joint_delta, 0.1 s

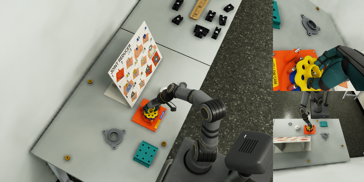R joints 63 14 26 123 46 42 -109, 400 -137 65, 1 -1 -100, 82 58 0, 29, tips 12 19 104, 18 61 105, 3 61 106. Torso joints 534. Base. Camera 178 617 1598, 20 -47 -86, -89 -46 4

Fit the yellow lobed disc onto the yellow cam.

R517487517543567448421485t501508499i500495499m500496499 B500500500
